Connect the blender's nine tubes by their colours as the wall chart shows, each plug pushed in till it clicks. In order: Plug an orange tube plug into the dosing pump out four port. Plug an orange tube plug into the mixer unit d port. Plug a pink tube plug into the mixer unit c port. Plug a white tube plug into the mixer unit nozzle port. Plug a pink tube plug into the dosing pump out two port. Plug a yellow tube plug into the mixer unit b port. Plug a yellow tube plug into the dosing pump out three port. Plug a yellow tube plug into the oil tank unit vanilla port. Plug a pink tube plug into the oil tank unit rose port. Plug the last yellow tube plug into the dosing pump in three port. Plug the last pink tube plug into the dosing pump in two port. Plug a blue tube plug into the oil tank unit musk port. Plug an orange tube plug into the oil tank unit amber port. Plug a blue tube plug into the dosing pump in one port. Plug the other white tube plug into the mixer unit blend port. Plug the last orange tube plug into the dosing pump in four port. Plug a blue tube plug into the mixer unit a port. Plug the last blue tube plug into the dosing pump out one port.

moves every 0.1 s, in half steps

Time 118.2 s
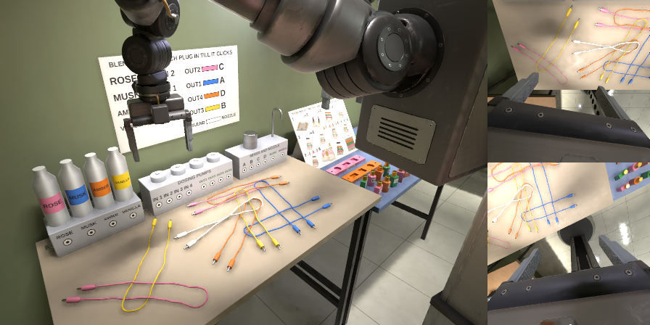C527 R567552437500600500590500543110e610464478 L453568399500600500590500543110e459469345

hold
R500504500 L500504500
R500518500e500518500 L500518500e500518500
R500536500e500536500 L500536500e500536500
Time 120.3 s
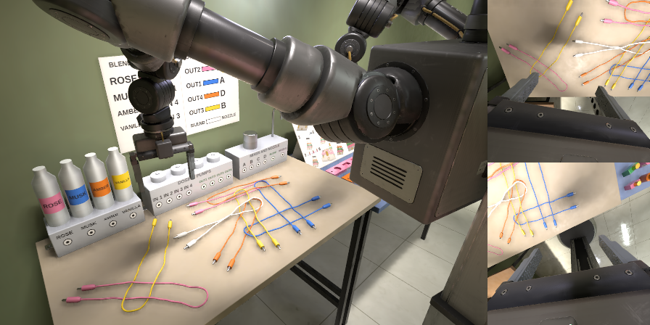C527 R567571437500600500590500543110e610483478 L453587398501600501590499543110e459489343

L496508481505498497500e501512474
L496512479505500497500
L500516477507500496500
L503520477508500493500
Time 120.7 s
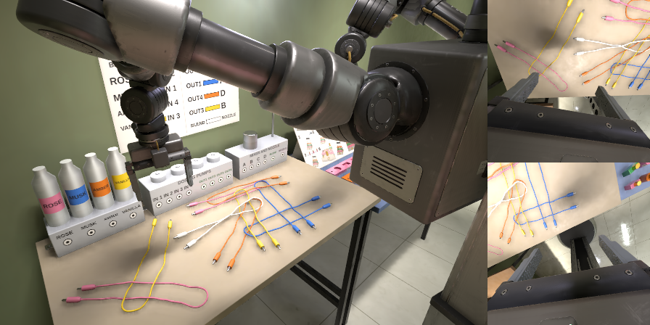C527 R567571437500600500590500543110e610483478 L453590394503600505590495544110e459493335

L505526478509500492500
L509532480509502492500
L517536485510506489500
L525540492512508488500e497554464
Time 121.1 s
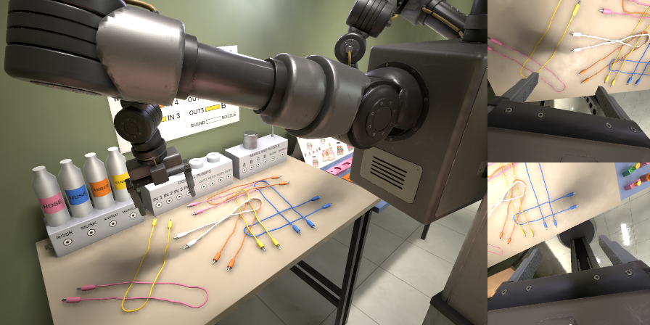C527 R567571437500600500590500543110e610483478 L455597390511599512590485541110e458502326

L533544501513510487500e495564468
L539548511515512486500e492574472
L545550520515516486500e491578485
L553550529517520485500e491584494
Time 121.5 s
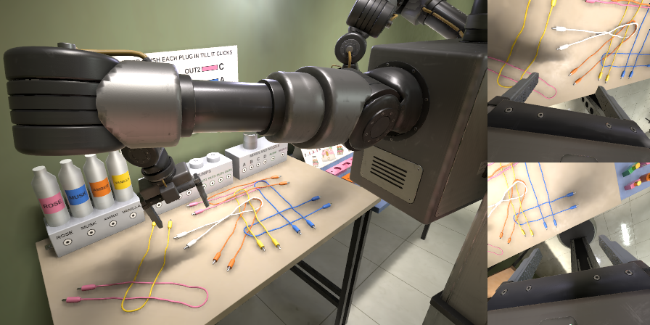C527 R567571437500600500590500543110e610482478 L463607392523595521591472529110e457517321

R500500500 L562548540518524487500e490580506
L568542550519528489500e486578520
L573538559517532490500e485578530
L576532564518534491500e484578547
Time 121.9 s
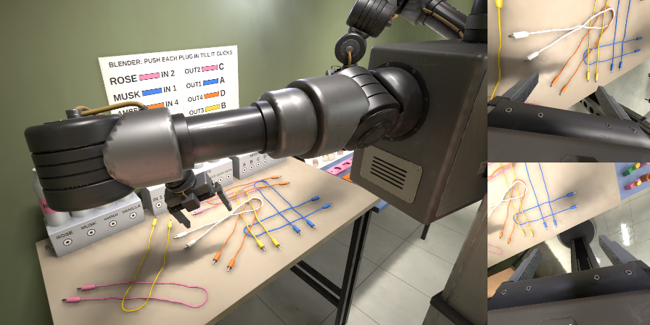C527 R567571437500600500590500543110e610483478 L478616403536589527592462505110e454534324

L576524568519538493500e484562559
L579518569519542496500e485552568
L576510568518542499500e486540577
L576506564517544501500e487532587
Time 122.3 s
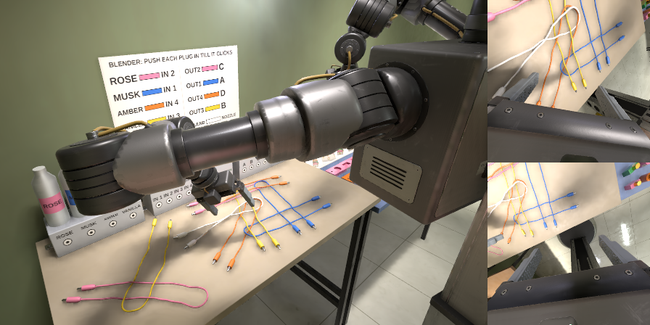C527 R567571437500600500590500543110e610482478 L494619417546585526588461473110e451546338

L571500560516546504500e488516589
L565496554516548507500e490502592
L558494549515548510500e493492593
L548492541513546513500e497480591
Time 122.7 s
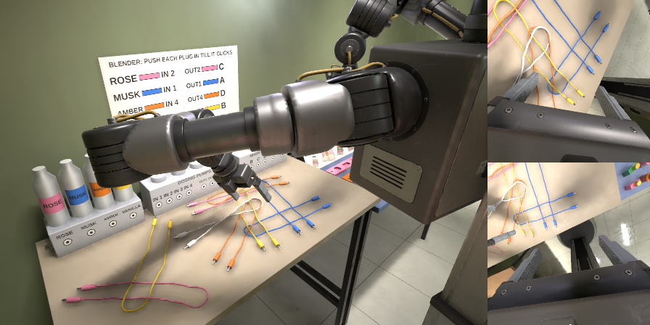C527 R567571437500600500590500543110e610482478 L507619428549585519575470441110e449547357

L538490535512544516500e500472589
L528488530511542519500e503460587
L520488525510540520500e506452579
L511488522507536519500e509450572
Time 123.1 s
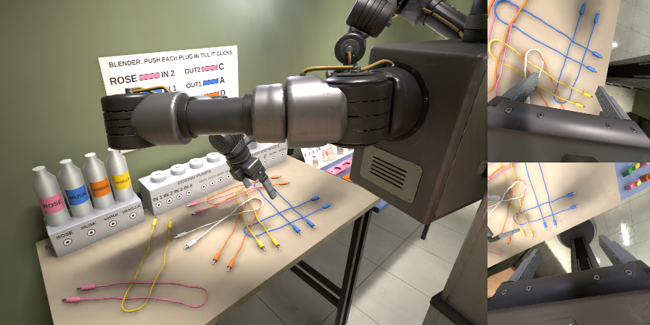C527 R567571437500600500590500543110e610482478 L512616434542590512556484419110e450539375

L501488518505534520500e512450565
Re498496501 L495488515505530520500e513448556
L490488511505526520500e514446546
L486488508502524520500e512452539
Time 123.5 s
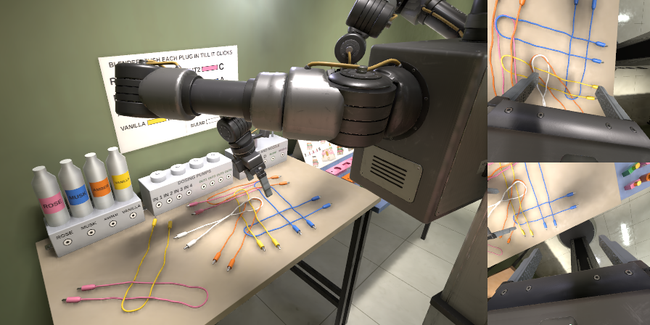C527 R567571437500600500590500543110e609482478 L511615436532594508541493409110e452529386

L485486509501522518500e516454537
L485488507502518515500e516458530
L486490504501514513500e510464520
L486490504502510511500e508472514
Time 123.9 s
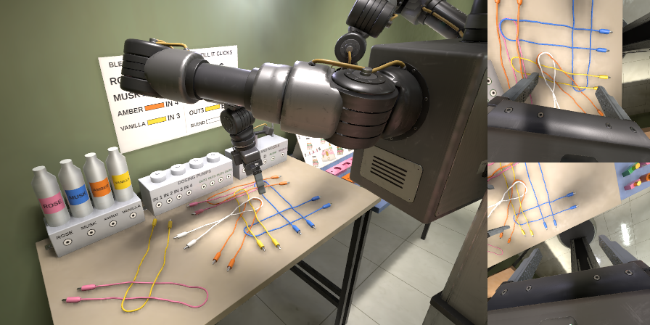C527 R567571437500600500590500543110e610482478 L508612438521598505528499404110e455520392

L490494503500508507500e507480512
L494496501500504504500e508488509
L498498501
hold
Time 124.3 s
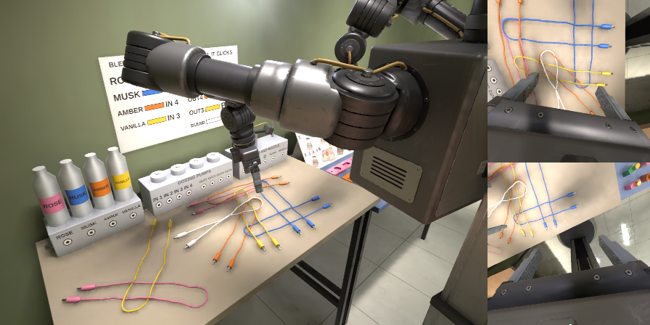C527 R567571437500600500590500543110e610482478 L507611438519598505525500403110e456517394

hold
hold
L509504527500500500460
L519508559500500500460
L528514588498500501460
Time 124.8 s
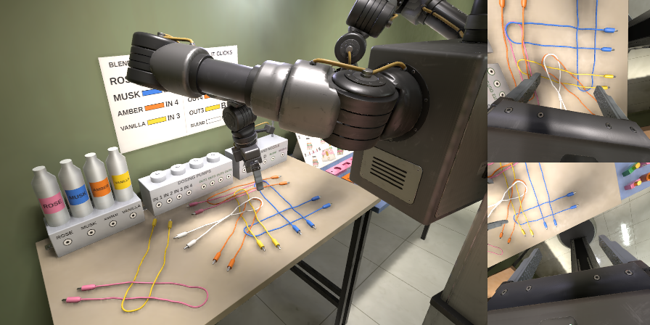C527 R567571437500600500590500543110e610482478 L508612444519598505525500403096e458518399

L534516606498500501460
L538518613500500500460
L537518611503500501460
L537520611503500501473e571514586
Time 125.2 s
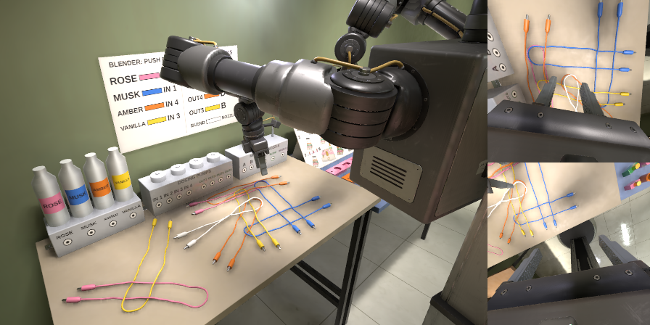C527 R567571437500600500590500543110e610482478 L516616466519598504525499403038e470521418

L537522611
L536524614
L537530611
L533540601
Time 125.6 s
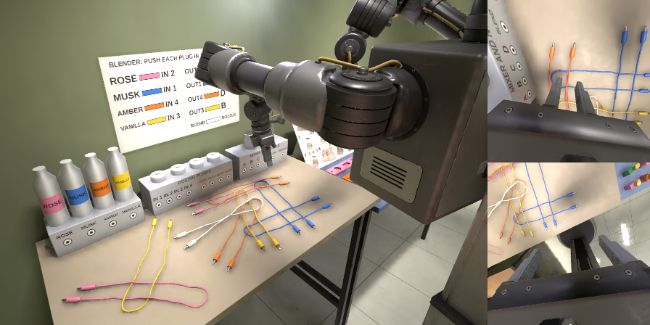C527 R567571437500600500590500543110e610482478 L523621489519598504525499403026e488526435

L530550585501500502500
L520552556
L511546526
L502528508
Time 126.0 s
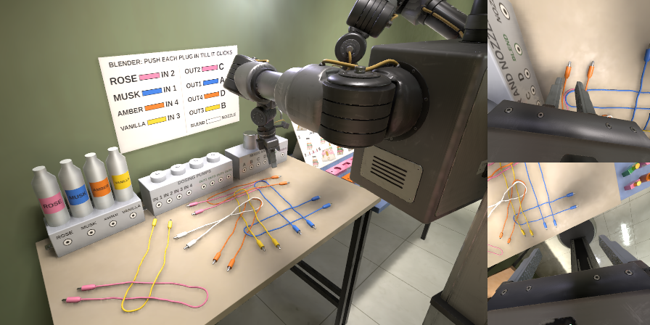C527 R567571437500600500590500543110e610482478 L528631502518598504525499403026e502535444

hold
hold
hold
hold
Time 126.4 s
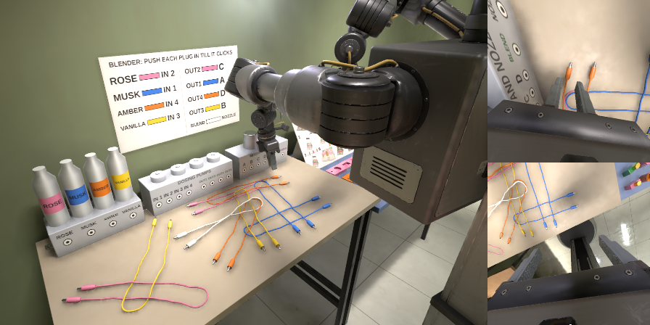C527 R567571437500600500590500543110e610482478 L528632502518598505525500403026e503536444

L504524502
L508548502500502500500
L513558502
L509548504
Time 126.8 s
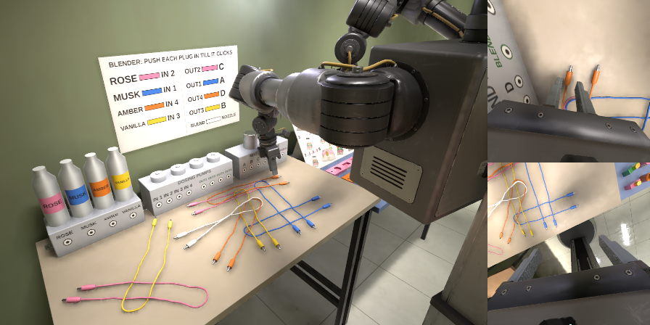C527 R567571437500600500590500543110e610482478 L530640502518598504524500403026e506542445

L508536502
L504524500
hold
L500504500
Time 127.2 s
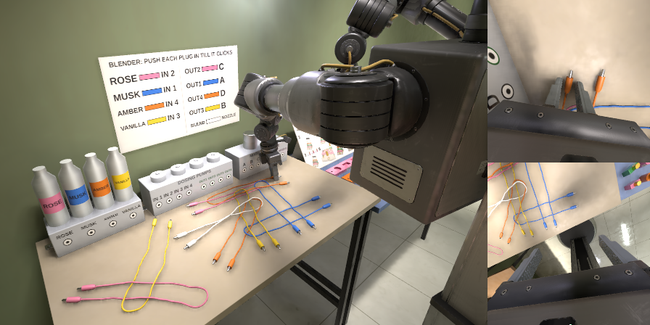C527 R567571437500600500590500543110e610482478 L531646502518598504524500403026e509546445

hold
L500500500500500500474
hold
hold
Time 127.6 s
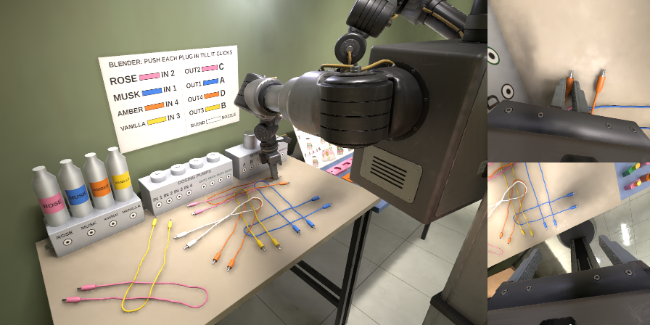C527 R567571437500600500590500543110e610482478 L531646503518598504524500403012e509546445

hold
hold
hold
hold
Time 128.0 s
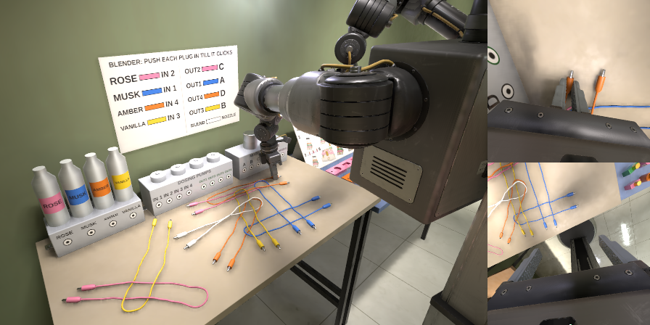C527 R567571437500600500590500543110e610482478 L531646503518598504524500403011e509546445

hold
L499470498500498500500
L495436496499492498500e470448497
L482412490496466498500e448434484
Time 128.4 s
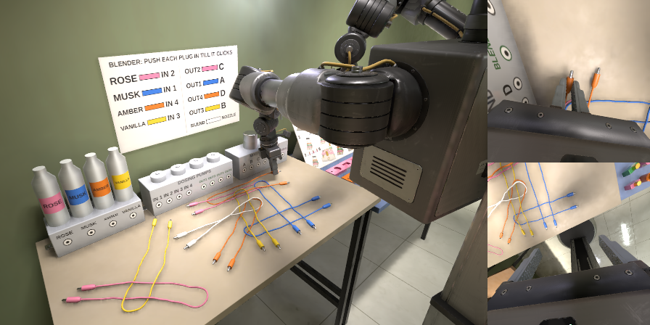C527 R567571437500600500590500543110e610482478 L530637502518598505529500404011e506541445

L469408479493436497500
L454424470492414495500
L442448463491404494500
L433472459490400492500
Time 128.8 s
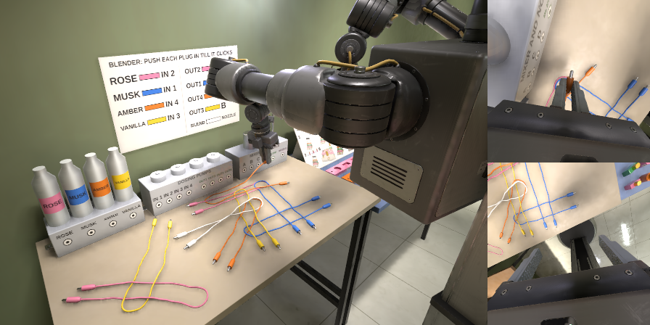C527 R567571437500600500590500543110e610482478 L520623496516598511579494439011e489534436

L429484456492398491500e421510436
L429494456495400489500e425512433
L427500457498400489500
L428508462500400488500
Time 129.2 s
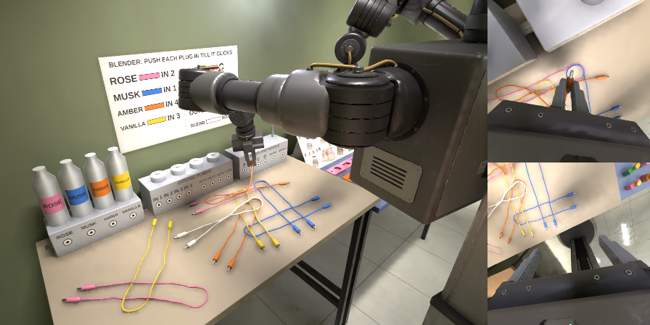C527 R567571437500600500590500543110e610482478 L505622487513597519599486507011e474537422

L426520467501400490500
L431544479501412490500
L439564492503430493500e484542470
L460564503502460496500e499536491
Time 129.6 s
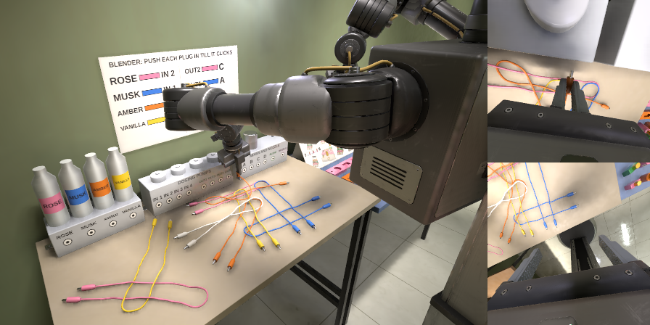C527 R567571437500600500590500543110e610482478 L491632484505596526578480559011e466545412

L479550508502484499500
L494528509
hold
hold
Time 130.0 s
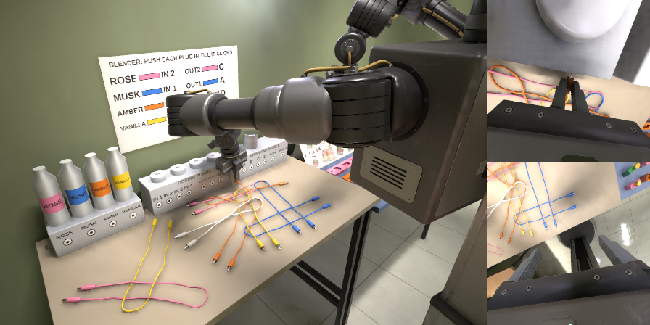C527 R567571437500600500590500543110e610482478 L490637485505596526576479561011e467549413

hold
hold
L498498504
L495498508
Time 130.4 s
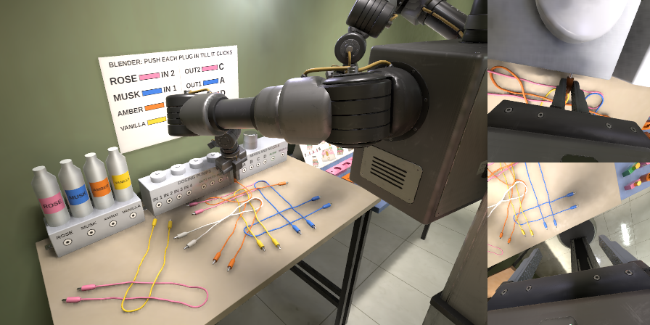C527 R567571437500600500590500543110e610482478 L489637485505596526576479561011e467549413

L491498512
L489500513501500502500
L487500517
L485498518
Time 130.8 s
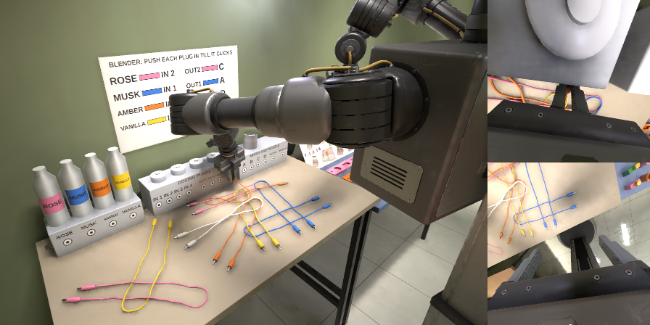C527 R567571437500600500590500543110e610482478 L487637488505596526576480561011e469549414

L485498521
L485500521
L484500519
hold
